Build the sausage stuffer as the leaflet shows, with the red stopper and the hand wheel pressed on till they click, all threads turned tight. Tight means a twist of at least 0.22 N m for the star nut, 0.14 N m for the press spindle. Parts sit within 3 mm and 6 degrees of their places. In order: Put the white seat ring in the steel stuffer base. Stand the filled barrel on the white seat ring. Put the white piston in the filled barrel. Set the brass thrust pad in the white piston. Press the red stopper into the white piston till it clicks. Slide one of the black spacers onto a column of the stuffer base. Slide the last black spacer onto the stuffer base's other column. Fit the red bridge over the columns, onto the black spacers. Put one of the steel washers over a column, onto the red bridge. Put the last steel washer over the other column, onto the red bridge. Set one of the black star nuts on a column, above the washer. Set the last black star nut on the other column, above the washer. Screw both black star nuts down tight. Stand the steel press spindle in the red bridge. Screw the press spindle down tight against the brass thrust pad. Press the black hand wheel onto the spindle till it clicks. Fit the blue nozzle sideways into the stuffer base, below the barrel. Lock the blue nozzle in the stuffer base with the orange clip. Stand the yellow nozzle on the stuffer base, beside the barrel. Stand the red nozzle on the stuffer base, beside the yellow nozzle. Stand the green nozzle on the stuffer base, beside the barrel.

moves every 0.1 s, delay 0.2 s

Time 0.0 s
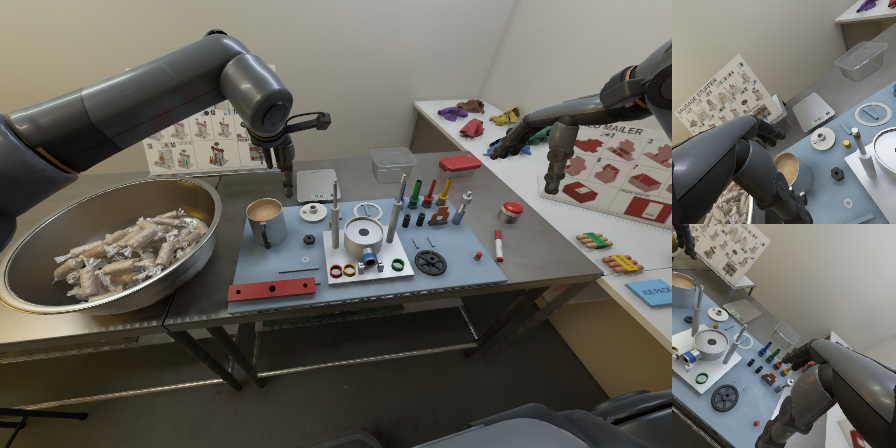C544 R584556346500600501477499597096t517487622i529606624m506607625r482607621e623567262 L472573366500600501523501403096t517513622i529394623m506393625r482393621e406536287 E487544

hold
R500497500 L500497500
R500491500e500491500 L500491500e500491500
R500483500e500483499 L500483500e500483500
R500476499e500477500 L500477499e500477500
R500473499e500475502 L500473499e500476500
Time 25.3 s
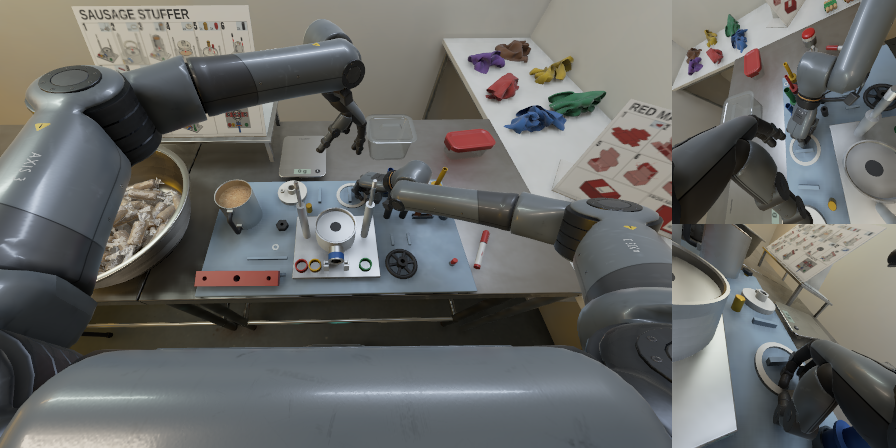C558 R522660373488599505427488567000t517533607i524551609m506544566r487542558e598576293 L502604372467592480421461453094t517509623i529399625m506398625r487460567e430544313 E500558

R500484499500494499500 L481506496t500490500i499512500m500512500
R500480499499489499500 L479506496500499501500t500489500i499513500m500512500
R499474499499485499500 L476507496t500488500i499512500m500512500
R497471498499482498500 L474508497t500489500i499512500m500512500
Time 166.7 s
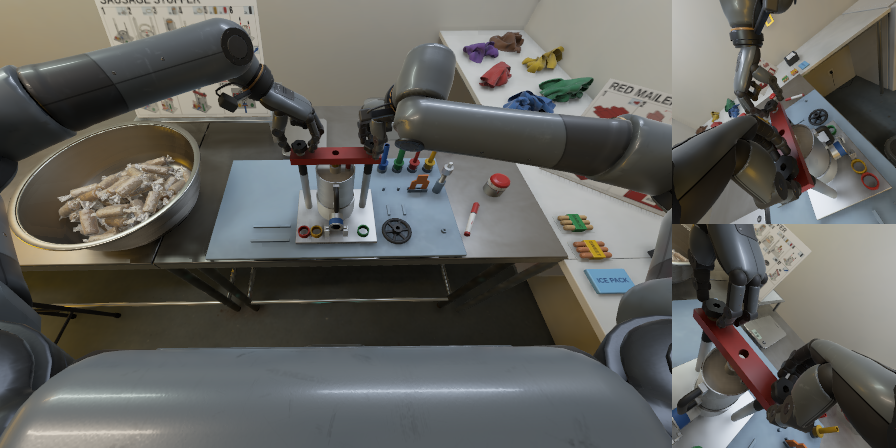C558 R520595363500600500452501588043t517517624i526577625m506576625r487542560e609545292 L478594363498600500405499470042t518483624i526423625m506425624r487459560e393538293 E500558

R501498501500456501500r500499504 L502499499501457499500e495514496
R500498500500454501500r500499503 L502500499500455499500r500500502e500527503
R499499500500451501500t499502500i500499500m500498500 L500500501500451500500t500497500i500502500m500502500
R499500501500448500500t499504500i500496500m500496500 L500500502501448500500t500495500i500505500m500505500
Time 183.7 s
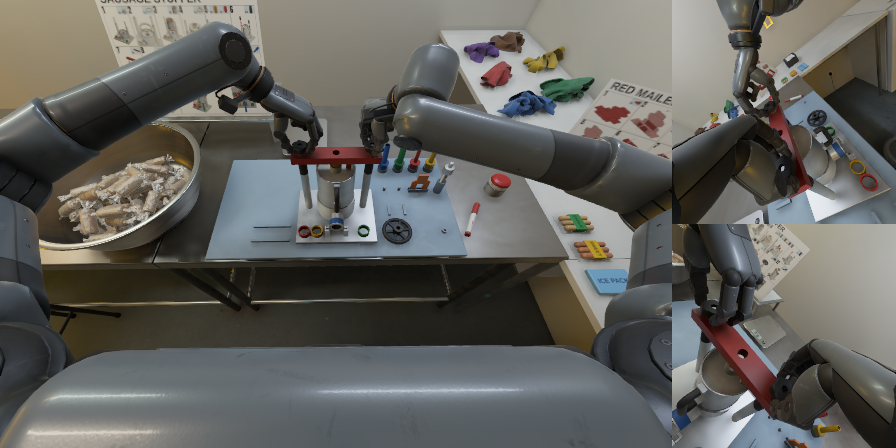C558 R521595363499600499490501599027t518526623i526570625m506569624r486543556e603561297 L479594362499600500400499509027t518476624i525433625m506431624r486457556e403554300 E500558

R502498501500519500500t500499500i500501500m500501500e487490512 L502498503500520499500t500502500m500499500
R502499500500475500500t500499500i500502500m500502500 L503498502500477500500t499502500i500499500m500499500
R502499498500450500500t501500500i500503500m500503500 L501498499500451500500t499502499i500500499m500498500
R501499497500444500500t500498499i500505500m500505500r500500501 L500498498500444500500t500504500i500497500m500496500r500500501
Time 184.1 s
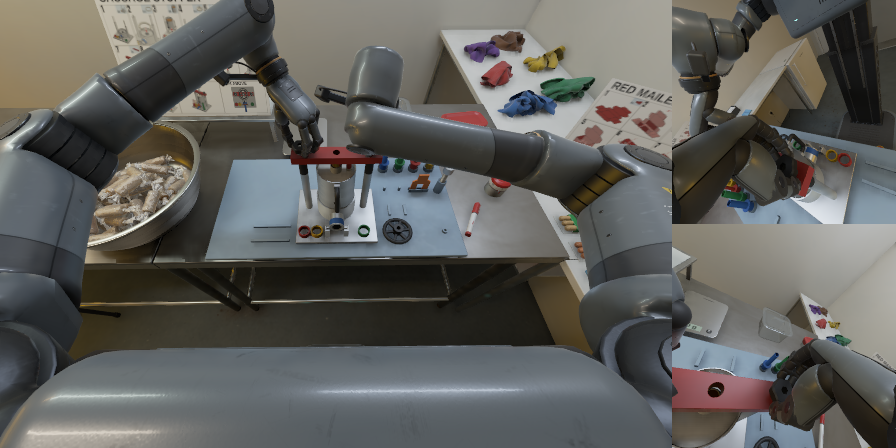C558 R521595363499600500535500594033t517521624i526571625m506570624r486543556e598559300 L478594362500600500414499551032t518478624i526430625m506430624r486457556e409553304 E500558

R499500499500444500500t499497500r500499505 L499499499500445499500t500506500i501493500m500495500r500501505e462489470
R499501500500446501500i500502500 L499500500500447499500t499503500r500503506
R499500501500448501500m500501500r500499505 L500500501500449499500i500497500r500502507
R500499501500449501500t500499500r500499505 L501500500501451499500r500501505e488502487
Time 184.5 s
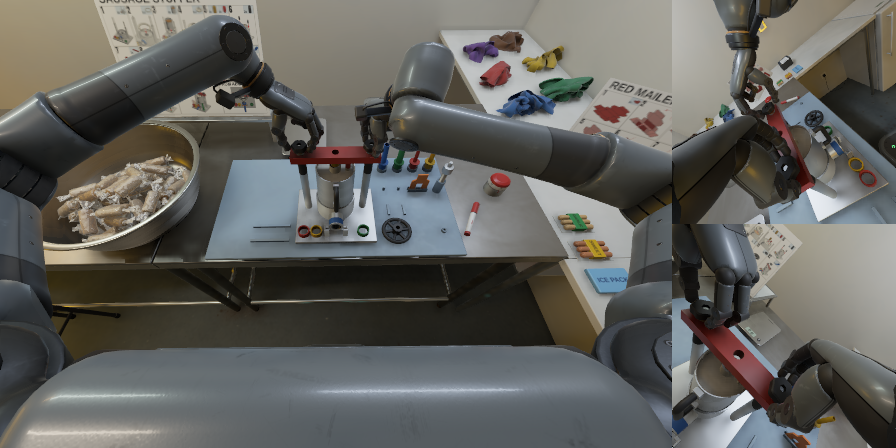C558 R521594363501600500458501591040t517519623i526576625m506575624r487542559e608555292 L478594363499600500403499475041t518483624i526425625m506425625r487458559e393550293 E500558

R500499500500449501500r500499505 L502500499501452499500r500500504e497523494
R500499500500449502500 L501500500500450499500e507530503
R499499501500449502500t500503500i500496500m500497500 L500499501500448500500t500496500i500504500m500503500
R500500501499447501500t500505500i499494500m500495500r500500501 L500500501500447501500t500495500i499506500m500505500
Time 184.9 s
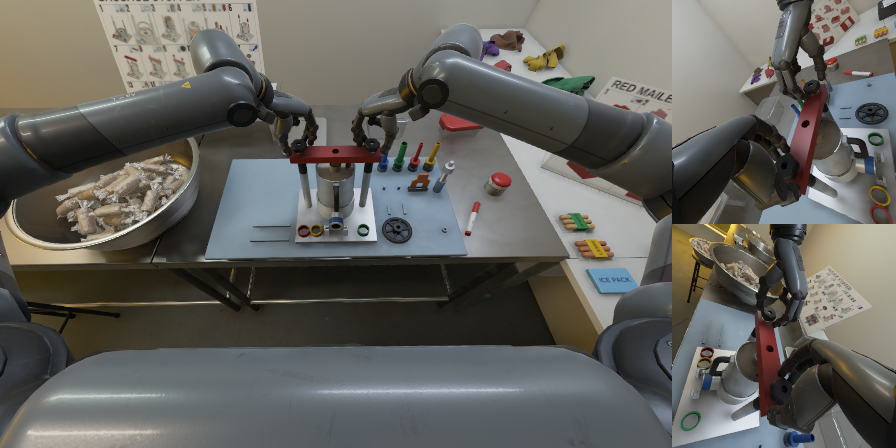C558 R521594363501600500408501539041t517518623i526576625m506576624r487540566e606553294 L478593363500600500445500417043t517483623i526424625m506424625r487460566e391555290 E500558

R500499500500445500500i499494500m500495500 L501500502501445501500t500495500i499506500m500505500
R500499500500443501500t500504500i499494500m500495500 L501500501501444501500t500496500i499506500m500505500e539509529
R500499500500454500500t500503500i499494500m500495500 L500500500500454501500t500501500i499506500m500505500e533496525
R500500500500494500500t500499500i500498500m500499500 L500499500500494501500i499507500m500505500e502485505
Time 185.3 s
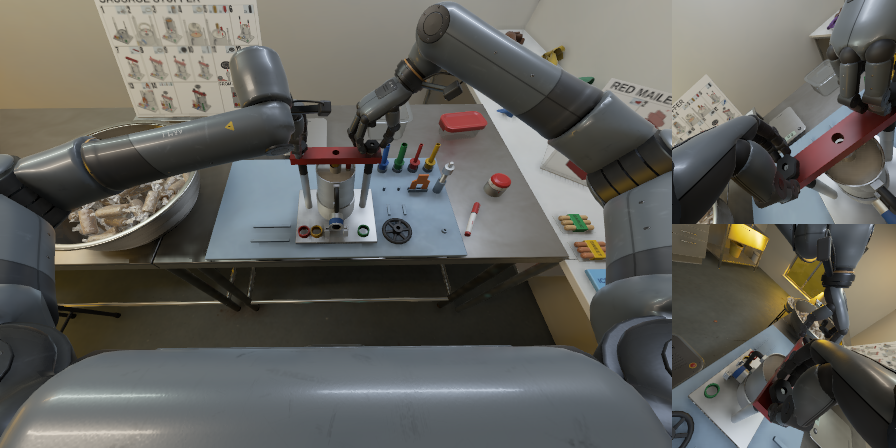C558 R521595363500600501408500462032t517522623i526570625m506571625r487540567e590555306 L478594363501600500521500402033t517479624i526430625m506429625r487459566e403561299 E500558

R500501499500534499500t500506499i500496499m500499499r500500499 L500500499500534501500i500501499m500505500
R502500498500554499500t501513497i499493498m500496498r500500497 L501499497500553500500m500505500e466496474
R501500498500557500500t502517496i499490497m500493497 L501499497500556500500t500498500i500504499m500501500
R501500499500556500500m500492497r500500497 L501500498500555500500t500492499i499508499m500503498r500500499
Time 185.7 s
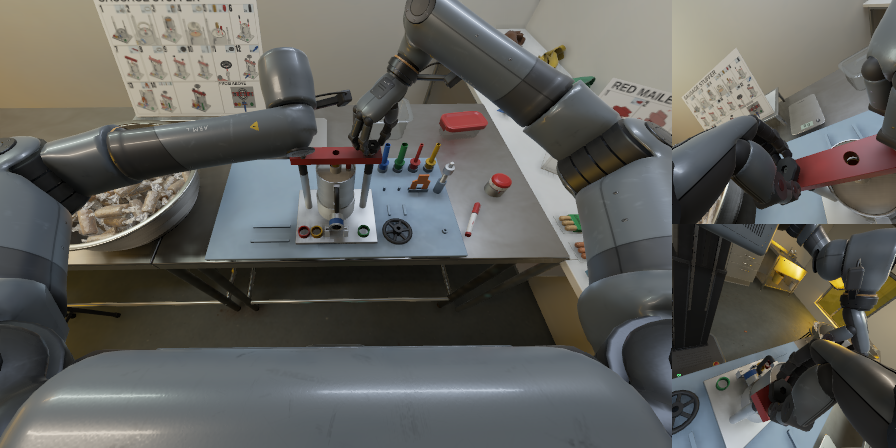C558 R521595363501600501406501467030t516522623i526569625m506569624r487540566e597556301 L478594363500600500515500401031t517481624i525433625m506435625r487459566e398557296 E500558

R501500499500554501500t503516496i499490497m500491497r500500497 L502500498500554500500t501485497i499512498m500506497r500500497
R501500499500552501500r500500497 L501500498500552499500t501483496i499513496m500508496
R501500499501550501500m500492498r500500497e510505488 L501500498500550499500m500508497r500500497
R501500499501550500500r500500497 L501500498500550500500t502485497i499514497r500500497
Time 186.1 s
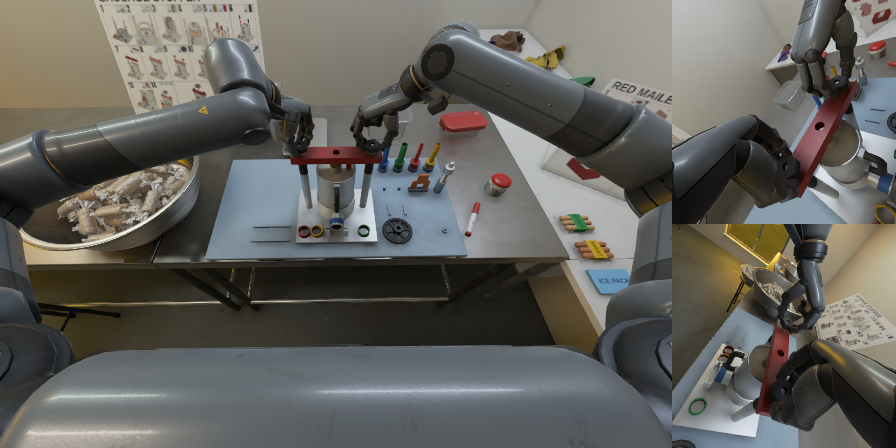C558 R521595363501600499411501545028t516524623i526569625m506569624r487541562e608553291 L478594363499600500440500420028t516478623i525432625m506435624r487459564e391553289 E500558

R501500499501552500500 L501499498499551500500i499514497
R500500499501553500500r500501497 L499499498499553500500r500500497
R500500499501555500500 L499499498500555499500
R500499499501545500500 L499499497500547499500r500499497
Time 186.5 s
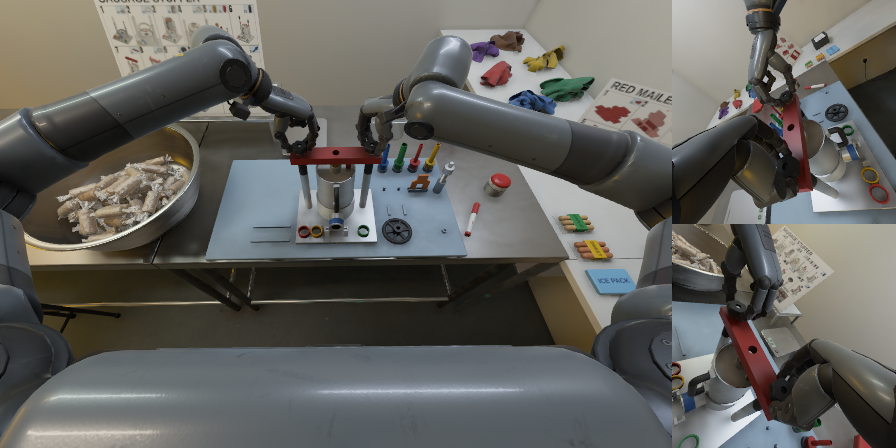C558 R521595363500600499464501593028t517524623i526569625m506569624r487541559e606558293 L478594363499600500402499480027t516477623i525432626m506435624r487459561e397554296 E500558

R500499499501524499500r500501499 L499499498499525500500
R500499499t501514497i499490498m500494498 L499499498499508500500
Rt501512498i499492499m500495499r500501499 L498499498500502500500t503485497r500499498
R500499499500499500500t501514497i499491498m500494498r500501500
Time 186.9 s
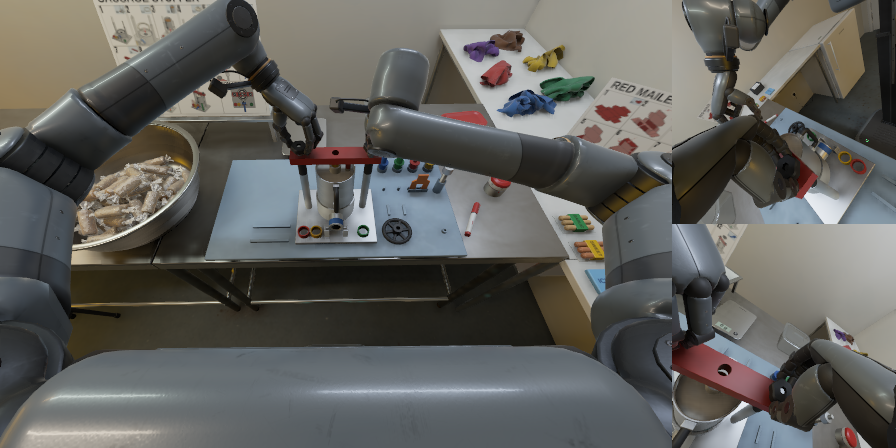C558 R520595362499600500515500599028t517524623i526569625m506568624r487542557e599561298 L478594362500600500405500531027t516477623i525432626m506435624r487458558e406555302 E500558

Rt502516497i499490498m500493498
Rt502517496i499490497 L498499498
L499499499500500500500
hold
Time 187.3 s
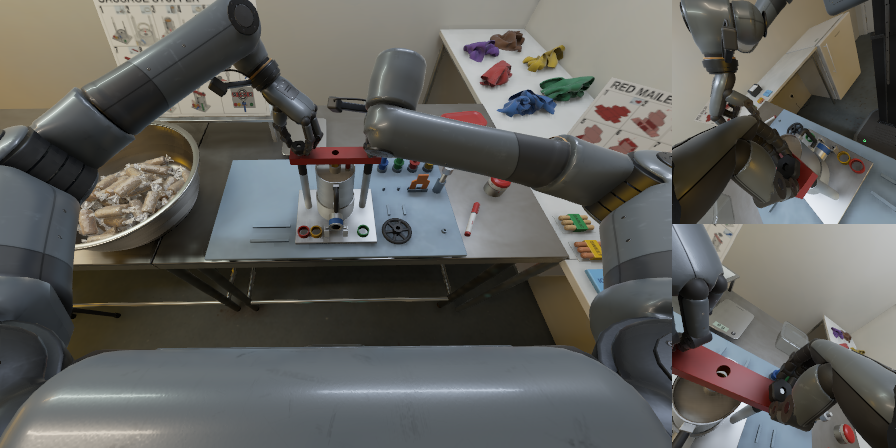C558 R520595363499600500515500599028t517523623i525569625m506568624r486543556e599561298 L478594363500600500405500532028t516478623i525433626m506435625r486458556e406555302 E500558

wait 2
R500499499500522500500t501511498i499493499m500495499 L498499499500523500500t502490498i499509498m500505498
R499499499500537500500t500503500i500498500m500499500e474498519 L497499498500539500500t500498500i500502500m500501500
R499500499500509500500t500499500i500500499m500501500e496487506 L497500499500511500500t500501500i500499500m500499500
R499500499500469500500t500499500i500501500m500501500 L497500499500470500500t500502500i500499500
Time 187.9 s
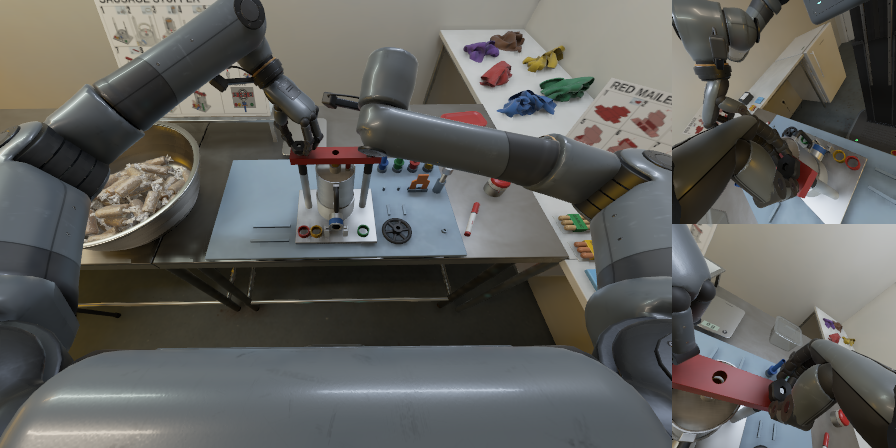C558 R520595363499600500540500592029t517523624i526569625m506568625r486543557e593561302 L478594363500600500418500557029t516478623i525432626m506434625r486458556e413555306 E500558

R499500497500448500500t500499500i500503500m500503500 L497499498500448500500t500502500i500499500m500499500e457500473
R499500497500443500500t500498500i500503500m500503500e533494472 L499499499500444500500t500503500i500499499m500499499
R499500499500444501500t500496500i501506500m500506500r500499502 L499500501501445500500t500506500i501493499m500493499r500501503
R499501500500446501500m500506500r500499505 L499501501501448499500t501504500i501492499m500493499r500501505
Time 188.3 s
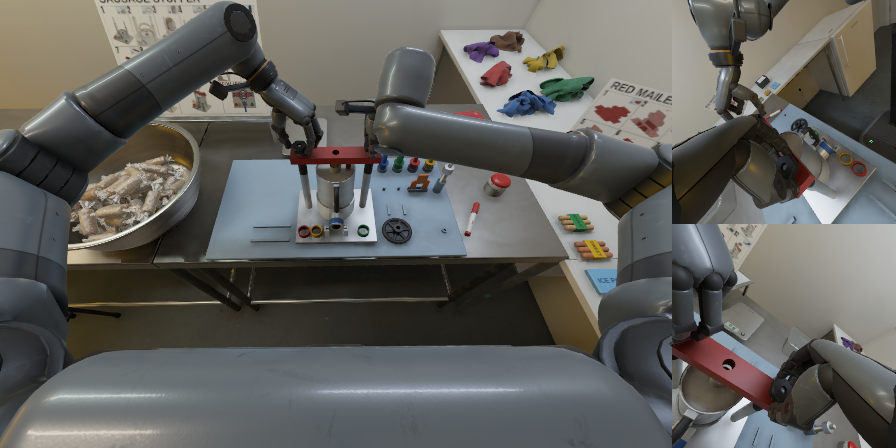C558 R520595363500600499482501598035t517521624i526573625m506572625r486543557e605556295 L478594363499600500400499501034t516480623i526429626m506430626r486458556e399555298 E500558

R499499501500448501500r500499505 L500500500500450498500t501501500i500495499r500501505
R499499500500450501500i500500499m500501500r500499505 L501500499500451499500i500500499m500498500r500501506e491515488
R501498500500450502500i500499500r500499505 L502500500501451499500r500501505e501527496
R501499500500449502500r500499504 L502500501501450500500i500501500m500501500r500501504
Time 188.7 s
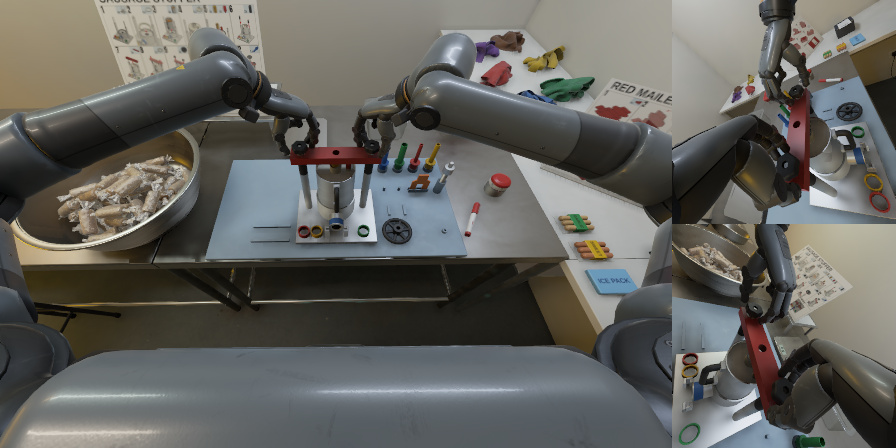C558 R521595363501600499419501559043t517518624i526577625m506577625r487542562e609553292 L478594363499600499426499432044t517483623i526423624m506423625r487459562e391554290 E500558

R500499501500448501500t500505500i500496500m500495500r500499503 L502499501500448500500t500495500i500504500m500505500
R499499501500446501500i499495500m500494500 L501500501500446500500m500505500r500500501
R499499501500444501500t500505500i499494500m500494500 L500500501500444500500i500504500m500505500
R499499500500443500500t500504500i500495500m500494500 L499500500500443501500t500501500i500504500m500505500
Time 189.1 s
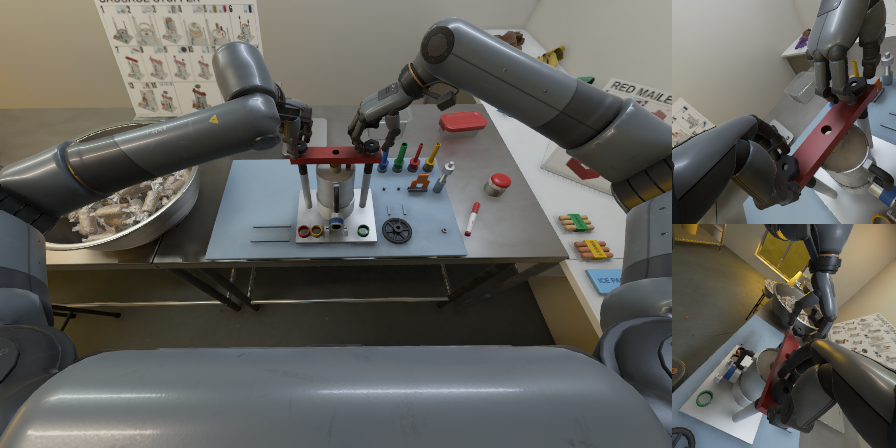C558 R521595363500600500401500487036t517521624i526573625m506573625r487540566e599555300 L478594363501600500493500400037t517480623i526426624m506427625r487460566e397562294 E500558

R499499500500461500500t500504500i499494500m500494500 L500500500500461501500i500504500m500505500e529497521
R499500500500503500500t500499500i499494500m500500499e502497499 L501500499500504501500i500504500m500505500e494486500
R499500499500539499500t499502499i500498499m500498499e534499481 L500500498500539501500i500504500m500505500e470489481
R500500498500555499500t499509498i500496498m500495498r500500499 L499500497500554501500i500504500m500505500
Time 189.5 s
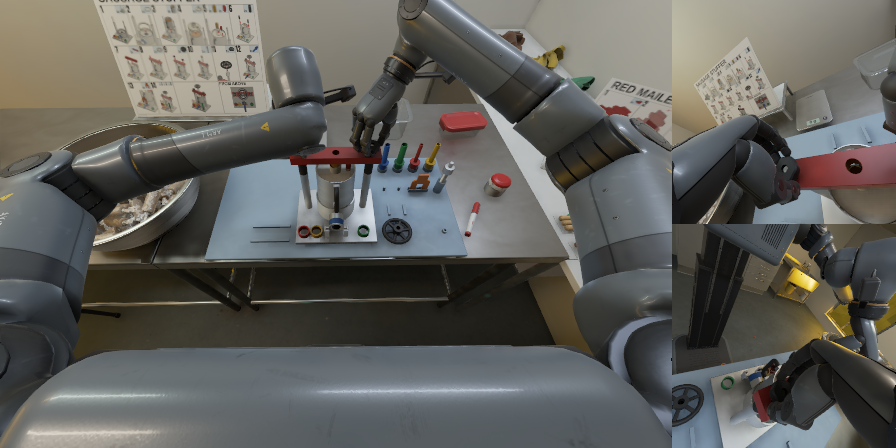C558 R520595362499600500417500444030t518522624i525568625m506569625r487540567e588555306 L478594363501600500538500408033t517482624i526431624m506433625r487460566e405561300 E500558

R500500499500557499500t501516497i500494498m500491498r500500497 L500500498500556500500i500501500m500500499
R500501500500555500500t503518496i499493498m500490497 L501500499500555499500t500494499i500502499m500503498
R501501500500553501500t503518496r500500497 L502500498500553499500t501487498i500506499m500505498r500500497
R501501499501551501500i499492498r500500497 L501500498500551499500t501483496i499509498m500508497
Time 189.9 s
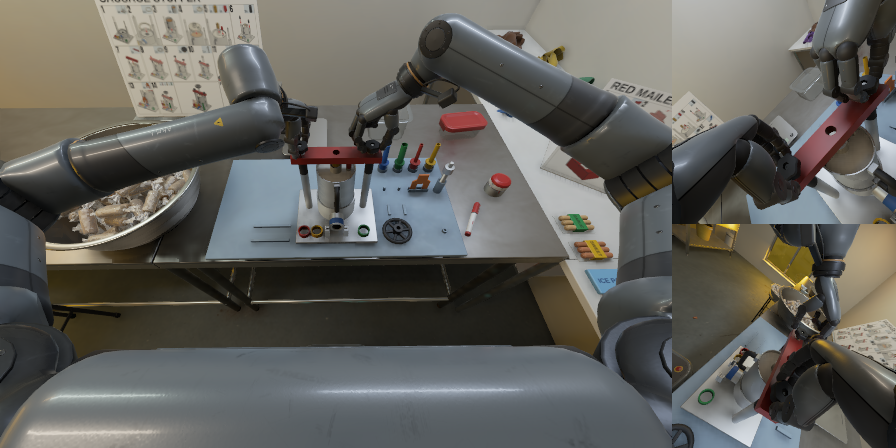C558 R521595363501600500402501520027t517523624i525567624m506568625r487540564e605554295 L478594363500600500462500408031t517480623i526431625m506434624r487460566e393558291 E500558

R500501499501550500500r500500497e508512489 L501499498500551499500t501486497i499510498m500509497r500500497
R501501499500551500500r500500497 L502500498500552499500r500500497
R501501499500553500500e491519506 L501500498500553500500i499511497r500500497
R501501499501555499500t502516496m500490497r500501497 L500499497500555500500r500500497
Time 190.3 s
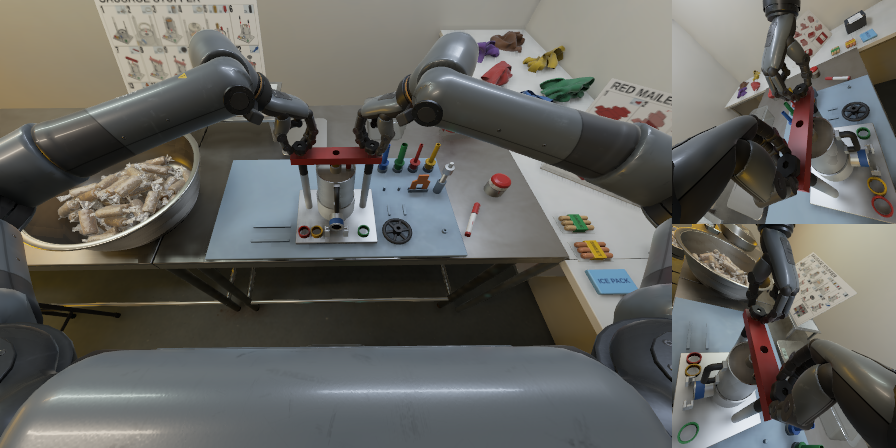C558 R520595362500600499441501581027t517524623i525568624m506569625r487540561e609556290 L478594363499600500409500458027t517476623i526430625m506435624r487460563e393556291 E500558

R501501499501557499500t501514496i499492498m500491497 L500499497499557500500t501489498i499509498m500508497
R501500499500557499500t500506499i500496499m500496499r500500499 L500499497499558500500t501495499i500504499m500504499r500499500
R501500498500555499500t499500500i500501500m500501500r500499502e461506527 L499499497500556500500t501500500i500499500m500500499r500500502
R501500498501525499500t499499500e485491513 L499499497500524500500t501501500i500499500m500499500
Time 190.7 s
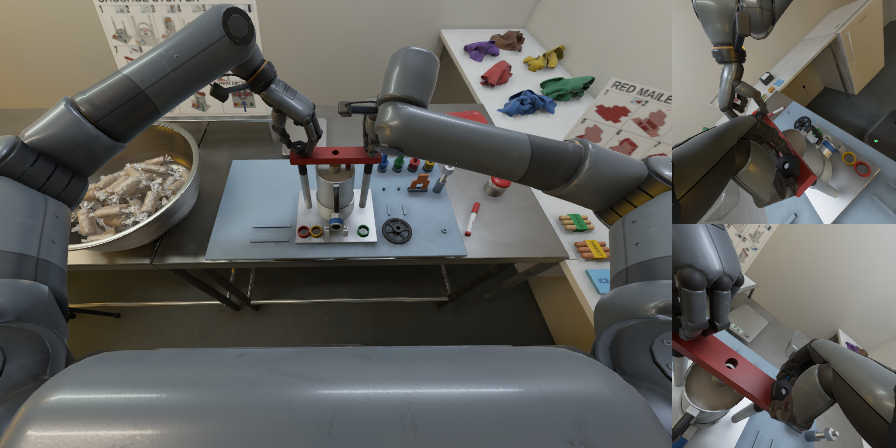C558 R520595362499600499507501600027t518524623i525568624m506569625r487541558e602561296 L478594363499600501404499527027t516476623i526430625m506434625r487460560e403557299 E500558

R501500497501480499500t500499500i500502500m500502500 L499499497499479500500t500502500i500499500m500499500
R500499496500452500500t500499500i500502500m500502500 L499499497500453500500t500502500i500498500m500498500
R500499497500443500500t500497500i500504500m500504500 L499499498500445500500t500504500i500496500m500497500
R500499499500443500500t500495500i500505500m500506500r500500503 L500499500500444499500t500504500i500495500m500492499r500500502e462494471
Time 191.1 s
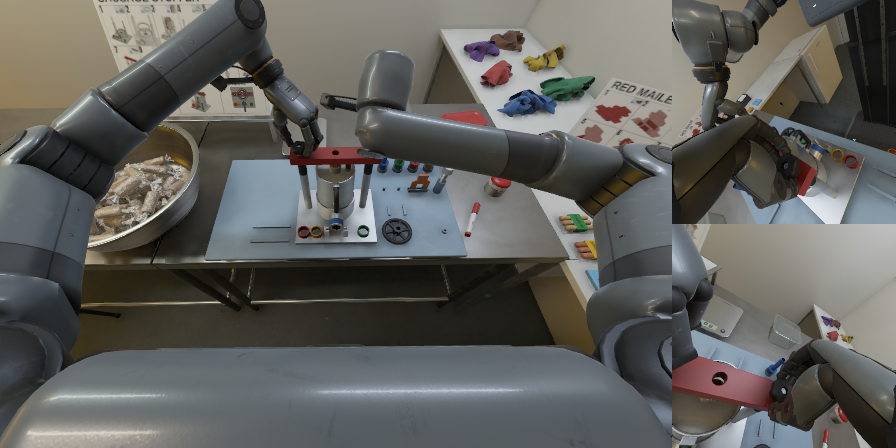C558 R520596362500600499519501598032t517522624i526571625m506571625r487540560e596560300 L478594362499600500407499536032t516478623i526428625m506431625r487460562e410557304 E500558

R500500501500444501500i500504500r500500505 L500500501500445499500i500497500m500492499r500500503
R499499501500446501500m500503499r500500505 L500501500500447499500m500495500r500500504
R499498501500447502500t499499500i500501500m500500499 L501500499500448499500m500499500e488507486
R500498500500447502500i500499500m500499500r500500502 L501499499501449499500
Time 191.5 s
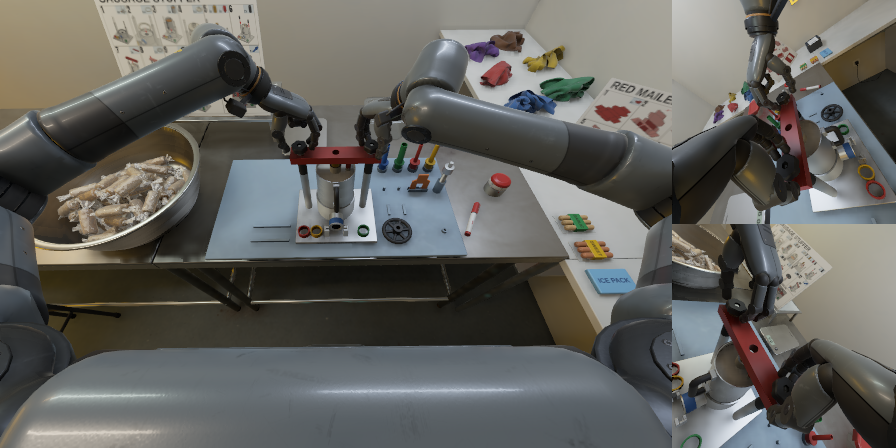C558 R521596362501600499434502575043t517517624i526577625m506577625r487540564e609555291 L478594363499600499414499449042t516482623i526424625m506423624r487460565e392554291 E500558

R500498500501448502500 L501500500501449499500m500501500r500500501
R499498501501448501500t500505500i500496500m500497500 L501500501501448500500t501497501i500504500m500504500
R499499501500446501500i500495500m500495500 L501500501500446500500t501496501i499506500m500505500
R500499501500444501500t500505500i500495500m500495500 L501500501500445500500m500505500
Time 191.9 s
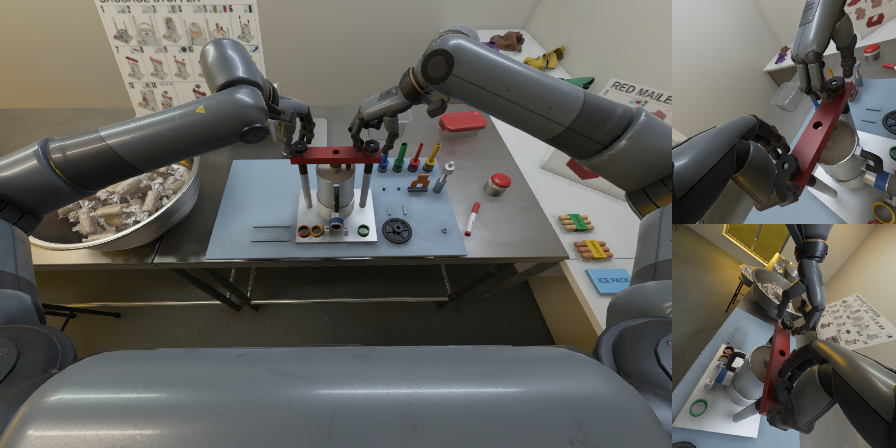C558 R521595363501600500402501518042t517517624i526576625m506576625r487540566e606554294 L478594363501600500463500407042t516482623i526424625m506423624r487460566e392558290 E500558

R500499501500443500500t500504500i500495500m500495500 L501500501500444501500t500496500i499506500m500505500
R499499501500457500500t500504500i500495500m500495500 L501499500500457501500t500501500i499506500m500505500e532499523
R499500500500498500500t500499500i500495500m500495500 L500500500500498501500i499506500m500505500e500488503
R500500499500537499500i500497500m500499500e532500482 L499500499500537501500i500501499m500505500e473489483
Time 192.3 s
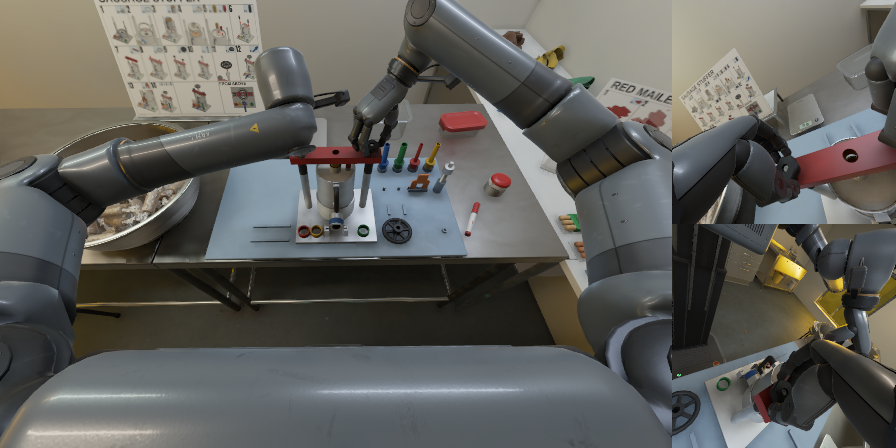C558 R520595363499600500421500438031t517522624i526569625m506570625r487540566e586556308 L478594363502600500545500411032t516480624i525432625m506431624r487460567e407563301 E500558

R501500498500554499500t500507499i500497499m500498499 L499500497500554501500m500505500
R500500499500550500500t501514497i500494498m500495498r500500498 L500499497501551500500m500505500
R500500501500530501500t502519496i499492498m500491497r500500497 L501499499501530499500t500493499i500505499m500502499
L502500500500511499500t501487498i499509499m500504498r500500497
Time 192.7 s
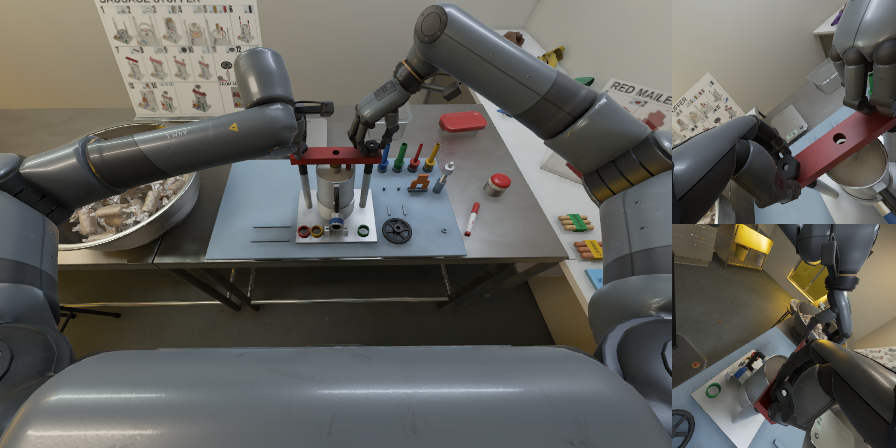C558 R521596363501600500401501487029t516522624i525567625m506569625r487540566e597556302 L478594363500600500493500400032t517481624i526431625m506435625r487460567e398560296 E500558

Rt502518496i499492498m500490497r500500497 Lt501482496i499512498m500507497
Rr500500497 Lm500507497r500500497
R501500501500506500500t501517496 L502500499500507500500t502483496i499512497m500508497r500500497
R501501501500525499500r500500497 L503500499499526500500r500500497
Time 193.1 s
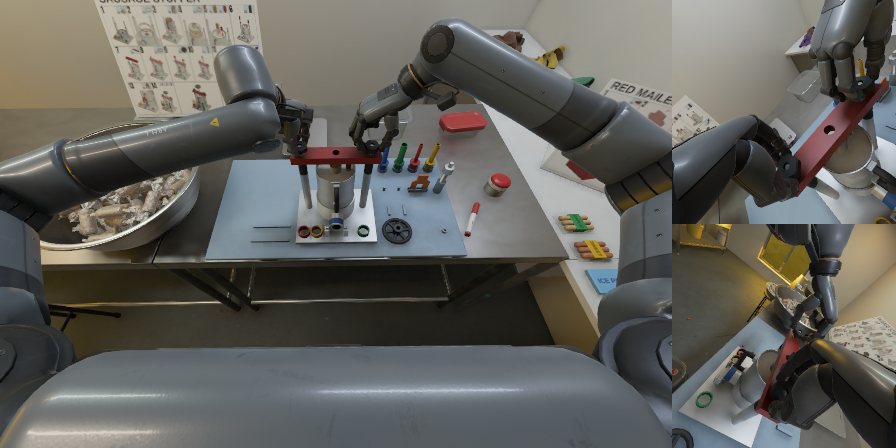C558 R521596363500600500400500504027t517524624i525567625m506568625r487540562e602556297 L477594363500600501477501403027t516477623i525432625m506436624r487460564e394559292 E500558

R501501501500543499500 L502500498499543500500r500500497
R501501501501550500500 L502500498500549499500
R502501501501550500500r500501498e510507488 L503500498500550500500t503484496i499513497r500499497
R502501501500550500500e499520497 L502500498500551500500
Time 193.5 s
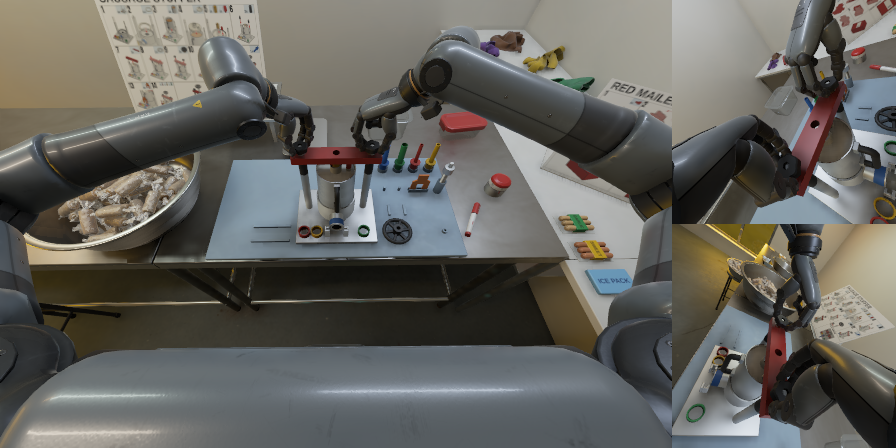C558 R520595362500600499415501553027t517524624i525567624m506568625r487540559e609554292 L478594363500600500432500427026t516476623i525431625m506436625r487460560e391556289 E500558

R502501501500553500500 L501500498500553500500
R503501500501555499500t500517496r500501499 L501500497500555500500r500499498
R503501500501557499500t500516496m500491497 L501500497499556500500t502485497
R503501499500557499500t500508498i500496499m500495498 L500500497499557500500t501493499i499506499m500504499r500499500
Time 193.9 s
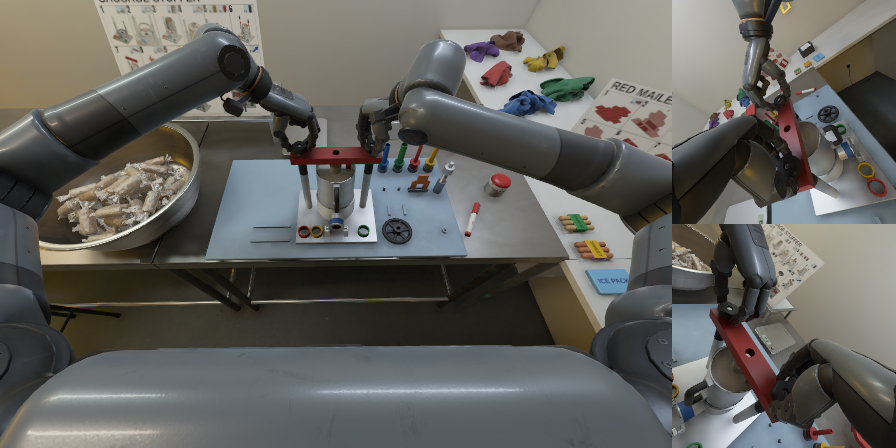C558 R520595362499600499475500597027t518524624i525567625m506569625r487541557e605561293 L478594363499600501400499494026t517476623i525431625m506436625r487459558e398556296 E500558

R503500498500557499500t500499500i500499500m500499500r500499501e460507528 L500499497500558500500t501500500i500499500m500501500r500501501
R502500498500528498500i500501500m500501500e481491516 L499499497500529501500t500501500m500499500
R502500497500484498500t499498500i500501500m500501500 L499500497499484501500t500502500i500499500m500499500
R502500496500454499500t499498500i500502500m500502500 L499500496500454501500t500502500i500499500m500498500
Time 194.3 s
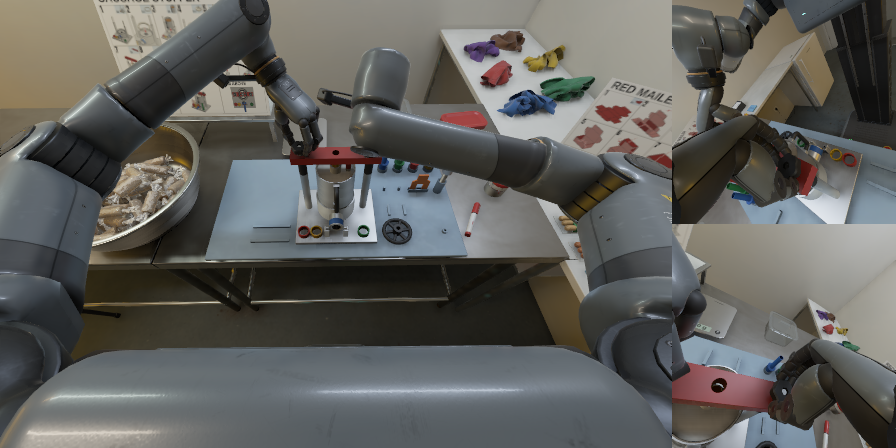C558 R520596362498600500541501591030t518522624i525568625m506570625r487541558e593562302 L479594362500600501419500558029t517478624i526429626m506434625r487459558e413556306 E500558

R501499497500445500500t499498500i500503500m500504500 L500499497500444500500t500503500i500497500m500497500e456500470
R500499499500444500500t500495500i501506500m500506500r500500503 L500499499500444499500t500506500i501493499m500490499r500500504
R500500500500446500500t500496500i501505500r500499506 L500501500500447499500t500506500i501495499m500490498r500501506
R500501501500448500500t500498500 L501501500501448499500t500503500m500493499r500501506
